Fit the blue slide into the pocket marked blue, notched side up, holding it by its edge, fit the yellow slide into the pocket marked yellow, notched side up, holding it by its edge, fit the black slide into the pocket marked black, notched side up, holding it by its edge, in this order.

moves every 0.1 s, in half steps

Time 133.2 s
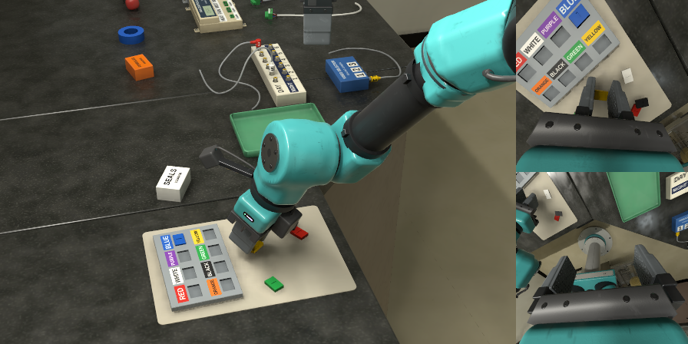C536 R522629519500600500506500600094 L494685467464590524557501582023

L473490510500466503500
L470490511500466503500
L472494512500466503500
L472494512500464503500
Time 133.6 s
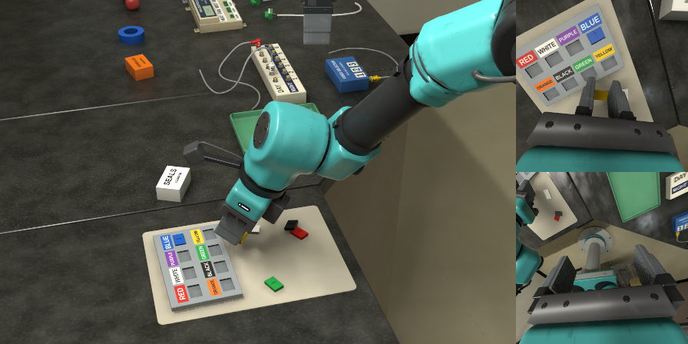C536 R522629519500600500506500600094 L488684469457589514534502594023

L472496512500464503500
L472496512499466502500
L470498511499466502500
L472502512498466503500
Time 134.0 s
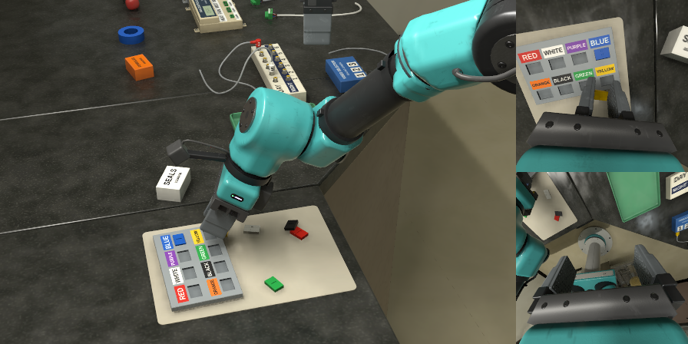C536 R522629519500600500506500600094 L482683471454589502508502600023

L476502510498466503500
L479506509500466503500
L483506503500466503500
L490506500499466502500
